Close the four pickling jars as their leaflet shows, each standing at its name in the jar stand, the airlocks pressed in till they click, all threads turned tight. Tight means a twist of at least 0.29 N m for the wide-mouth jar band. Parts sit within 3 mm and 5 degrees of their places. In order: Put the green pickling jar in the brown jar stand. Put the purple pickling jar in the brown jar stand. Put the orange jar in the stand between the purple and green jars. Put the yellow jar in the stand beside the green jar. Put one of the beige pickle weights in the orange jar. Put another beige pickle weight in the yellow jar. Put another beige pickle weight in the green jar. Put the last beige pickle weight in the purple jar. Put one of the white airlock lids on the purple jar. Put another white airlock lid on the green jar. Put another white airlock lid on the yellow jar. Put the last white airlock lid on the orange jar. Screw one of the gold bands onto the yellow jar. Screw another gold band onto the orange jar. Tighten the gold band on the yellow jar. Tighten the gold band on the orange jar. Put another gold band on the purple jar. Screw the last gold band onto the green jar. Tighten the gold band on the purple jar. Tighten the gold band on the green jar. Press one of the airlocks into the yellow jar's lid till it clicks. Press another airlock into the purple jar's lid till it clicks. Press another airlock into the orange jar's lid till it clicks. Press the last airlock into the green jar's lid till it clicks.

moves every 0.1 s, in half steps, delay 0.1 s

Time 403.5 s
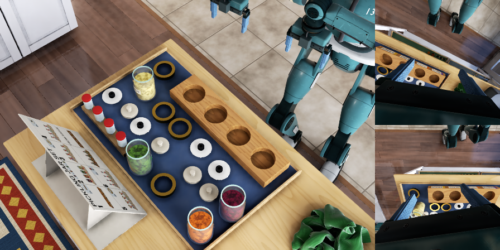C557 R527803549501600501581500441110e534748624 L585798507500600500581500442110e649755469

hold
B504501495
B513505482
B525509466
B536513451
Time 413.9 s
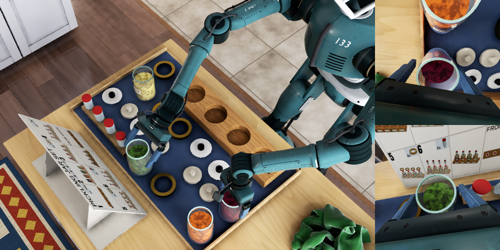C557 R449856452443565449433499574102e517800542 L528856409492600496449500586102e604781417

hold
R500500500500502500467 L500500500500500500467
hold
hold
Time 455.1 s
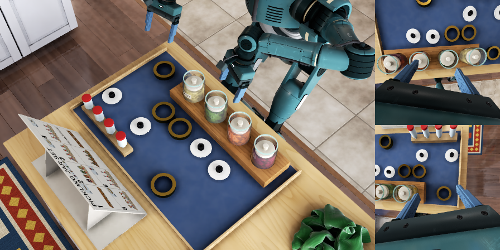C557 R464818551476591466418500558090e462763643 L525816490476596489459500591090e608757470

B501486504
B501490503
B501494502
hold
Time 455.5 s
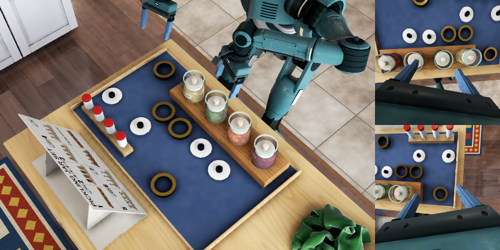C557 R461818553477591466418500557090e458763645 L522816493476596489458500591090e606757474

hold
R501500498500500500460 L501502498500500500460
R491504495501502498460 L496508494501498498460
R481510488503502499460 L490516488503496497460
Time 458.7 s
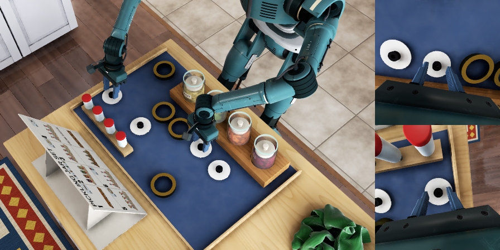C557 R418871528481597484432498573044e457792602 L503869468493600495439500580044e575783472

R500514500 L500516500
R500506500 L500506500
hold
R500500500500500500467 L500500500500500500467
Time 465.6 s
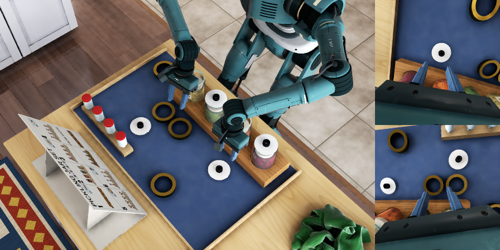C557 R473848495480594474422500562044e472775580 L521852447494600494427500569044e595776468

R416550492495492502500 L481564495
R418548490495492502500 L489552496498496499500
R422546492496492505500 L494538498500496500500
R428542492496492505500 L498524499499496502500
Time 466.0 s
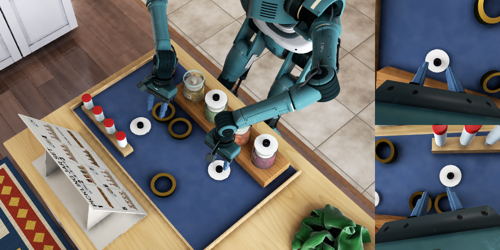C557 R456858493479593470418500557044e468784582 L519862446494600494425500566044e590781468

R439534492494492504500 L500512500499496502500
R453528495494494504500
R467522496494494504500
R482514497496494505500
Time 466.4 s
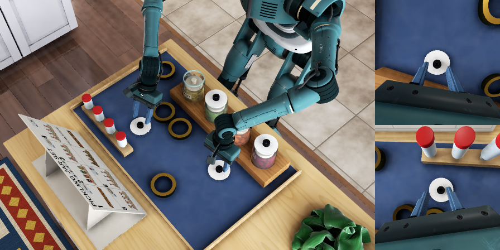C557 R447864493478591466415499552044e467791582 L519863446494600493424500565044e590782468

R493506497497496503500
hold
R500502500500498500500
hold
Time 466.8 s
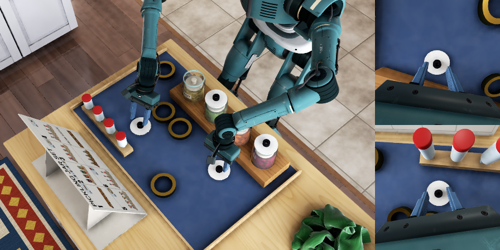C557 R446865492478591465414499551044e467792583 L519863446494600493424500565044e590782467

hold
R503510499 L500512500
R503522499 L500524500
R501530498 L500530500
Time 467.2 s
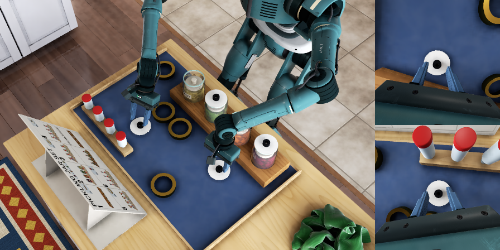C557 R447868492478591465414499550044e468793582 L519866446494600493424500565044e589783467

R498528499 L500530500
R500522500 L500522500
R500514500 L500514500
R500506500 L500506500
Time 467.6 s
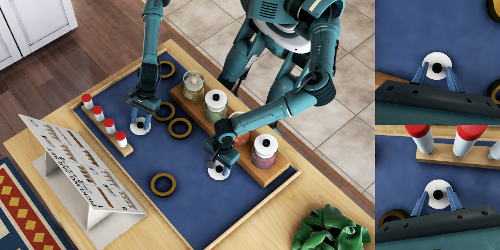C557 R446872492478591465414499551044e468796582 L519870446494600493424500565044e588786468

hold
hold
R500500500500500500467 L500500500500500500467
hold
hold
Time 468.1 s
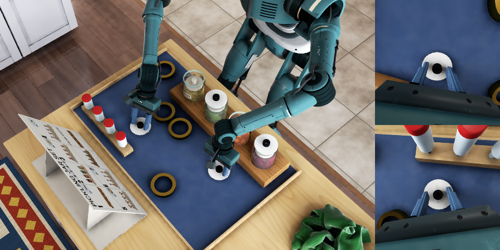C557 R447872492478591465414499550030e468796582 L519871446494600493424500565034e588786468

hold
hold
hold
R500498500 L500498500
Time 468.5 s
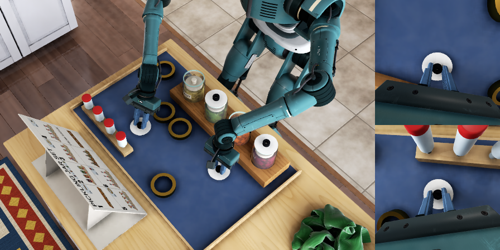C557 R447872492478591465414499550021e468796582 L519871446494600493424500565023e588786468

R500488500 L502488501
R502474501 L502474501
R507454505 L500454500500502500500e504470501
R514438509500498500500 L499436502e510466502
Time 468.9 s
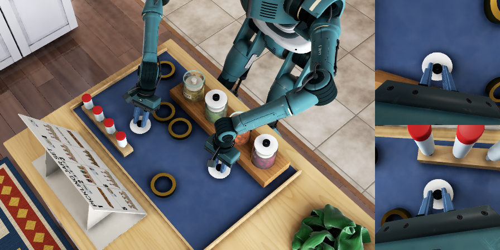C557 R448865493478591465414499550021e467793583 L519863446494600493425500566023e589782468

R527426519 L502416505501502498500e518462503
R543422527500498500500e484432532 L508404512501502498500e525458503
R558424535500498500500 L513400522500504500500e530452505
R567430543501498498500 L521406536
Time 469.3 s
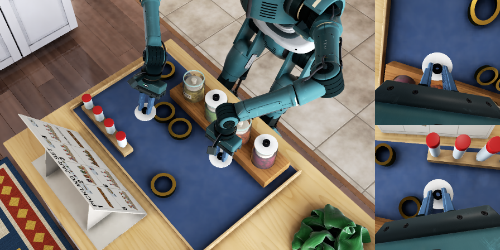C557 R456850498478591464413499549021e464779590 L520845449494600494426500567023e595773468

R574438547501498498500 L533420555
R580444549503496499500 L542436569501502498500
R584452549 L546456577
R583458551 L546472577501502498500
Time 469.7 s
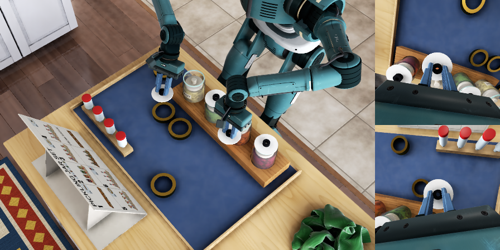C557 R475837509480591464412499548021e462768597 L530830465494600493427500568023e606767470

R583468551500498500500e508458518 L540490569
R580478549e510462512 L532506557502502501500
R569492543503498499500 L521518536502504501500
R558500535 L509520516
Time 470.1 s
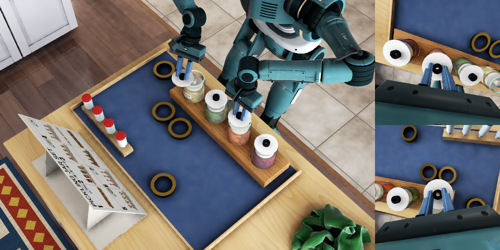C557 R491832518480591463411499546021e464760600 L536832475493600494429500570023e613767470

R540508524501498498500 L502516505
R525512514 L499508502
R511510506500498500500
R504508501
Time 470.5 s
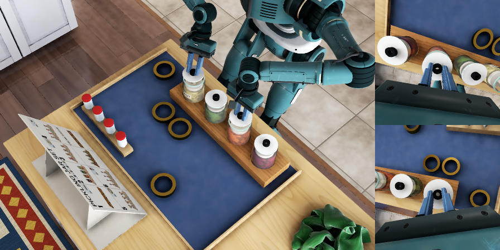C557 R496834521481591463411500545021e465760599 L536833475493600494429500570023e613768470

hold
hold
hold
R500504500 L500506500
R500512500 L500514500
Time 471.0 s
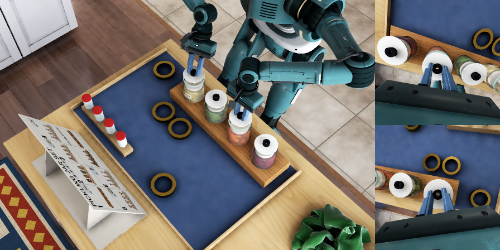C557 R496835521481591463411499545021e465760599 L536834475493600494429500570023e613768470

R500518500 L500520500
R500520500 L500520500
R500518500 L500518500
R500514500 L500514500
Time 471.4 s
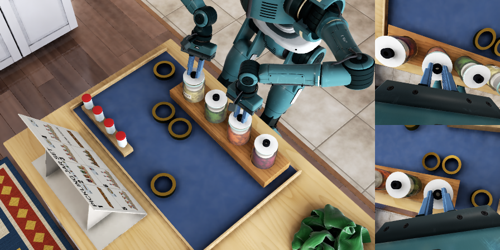C557 R496839521481591463411499545021e464762598 L536838475493600494429500570023e612769469

R500508500 L500510500e496496500
R500506500 L500506500
hold
hold
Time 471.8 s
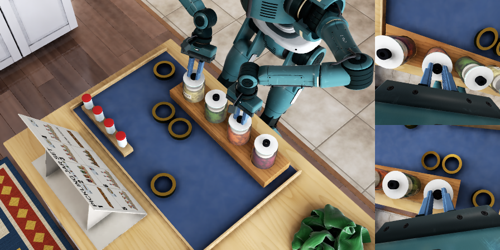C557 R496840521481591463411499545021e464763597 L536839475493600494429500570023e612769469

R500500500 L500500500
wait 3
R500500500500500500515 L500500500500500500513
hold
hold
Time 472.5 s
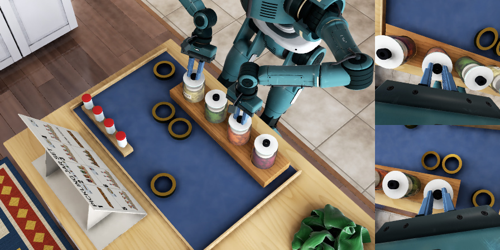C557 R496840521481591463411499545035e464763597 L536839475493600494429500570034e612769469

hold
R498496499 L500496500
R499486497 L501488498
R493478506501500498500 L491478501500498500500
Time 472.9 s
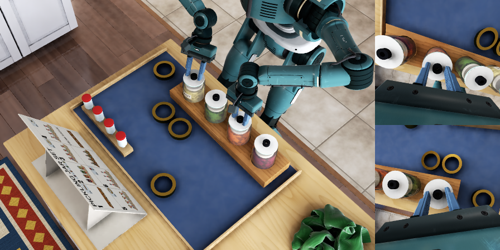C557 R495839521481591463411499545036e464762598 L536838475494600494429500570036e612769469

R479476526503502497500 L472472506501492498500
R459482546507504494540 L448474513503484499540
R444498562512506492540 L423488518503474499540
R436514572514508490540e474510576 L409504521504470500540
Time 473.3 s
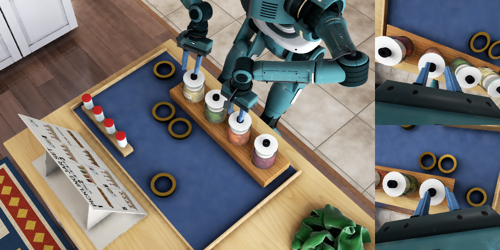C557 R490835528483593467412501547044e460762609 L528833477495600495423499564043e601765470

R435530576514508490540e475516576 L403514525504468500540
R438542573514508490540 L401520525504468500540
R442556570517510489538 L402526523503468499540
R446566563516510491500 L406536522503468499500
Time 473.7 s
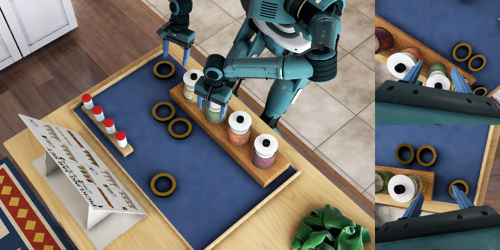C557 R476842544489597478415502552080e455767624 L507836482497600497410499543079e578766475

R456574554514510490500 L411546522503468499500
R468574539514508490500 L423560518504468500500e416538535
R481568527516508491500 L442574512503468499500e432540532
R492556516515510493500 L463578507503470499500e451546522
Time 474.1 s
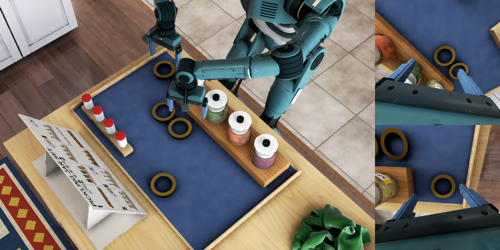C557 R467860556496600491419502559105e453775628 L487849487500600499401500517105e559773482

R497540507515510493500 L481572504502480501500
R500526504513508494500 L494560500500492500500
R501514503508504497500 L499542497
R499504502505502498500 L498526499
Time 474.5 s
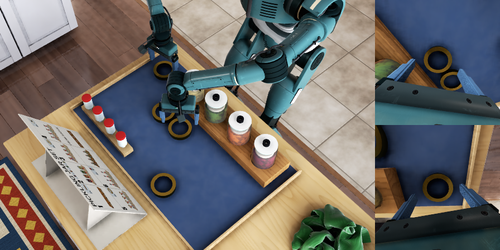C557 R467866557500600500423500564105e452778623 L485862487501600500400501508105e554781484

L500512500499500502500
hold
hold
L500500500
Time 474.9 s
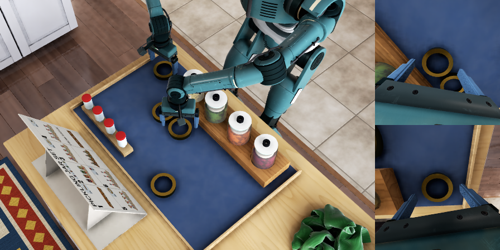C557 R467866557500600502423499564105e452778623 L485864487500600500400500508105e555782484

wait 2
R500512500 L500512500
R500526500 L500526500
R500532500 L500534500
R500532500 L500532500
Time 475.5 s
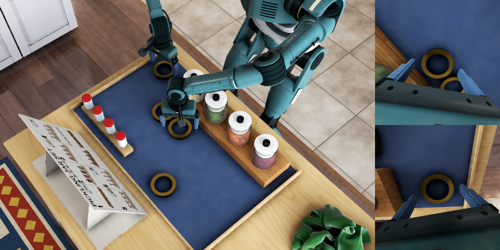C557 R467870557500600502423499564105e452781622 L485868487500600500400500508105e554785484

R502526501e500504494 L500524500
R500516500499500502467e501500492 L500516500500500500467
hold
hold
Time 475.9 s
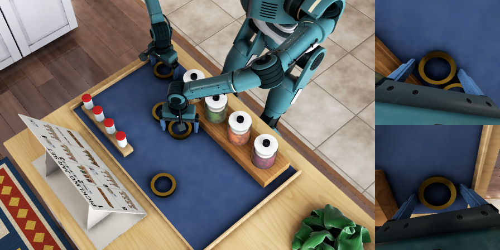C557 R467874557500600501423499564096e452782620 L485872487500600500400500508100e553787485

hold
hold
hold
hold
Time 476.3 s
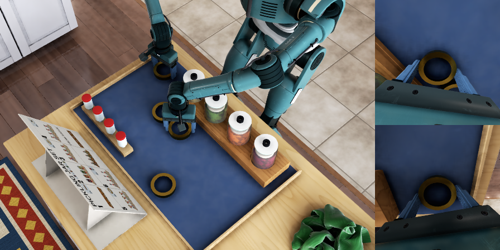C557 R467874557500600501423499564082e452782620 L485872487500600500400500508084e553787485

R500494500 L500492500
R500484500500498500500 L500482500
R501472498500482500500 L500466500500492500500
R501462498500462500500 L500454500500484500500
R503454497500438500500 L502440501500474500500
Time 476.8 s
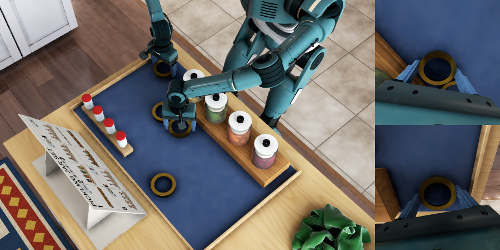C557 R467870557500600501417499556082e452779621 L485867487500600500400500504084e554783484

R507446494501420498500 L504432500500468500500
R510442491501412498500 L505426498500464500500
R511442487500410500500e506476496 L510426497501464498500
R515444482500410500500e507472492 L514426497501464498500
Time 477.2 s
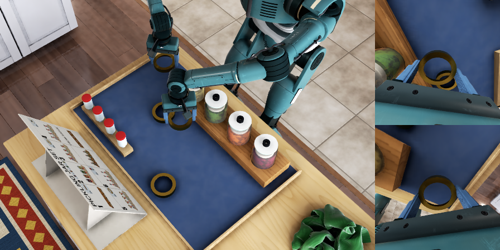C557 R469857555500600501400500492082e453774623 L486850487500600500403500476084e558774483

R519444477500410500500 L521428495500464500500
R521448474500410500500 L533434493500464500500
R524452471500410500500 L542440490500466500500e545452489
R527456468500410500500 L552450487500464500500e552454487
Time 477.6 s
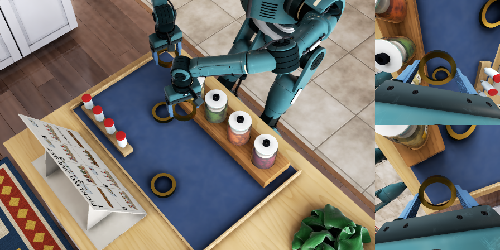C557 R474845549500600501427501431082e455770619 L493835486500600500413499451084e566764481

R531458464500410500500 L561460485501464498500
R534464461500412500500 L568472483501464498500
R535468460500410500500 L570478484500464500500
R535474458500410500500e515494454 L572486484500464500500
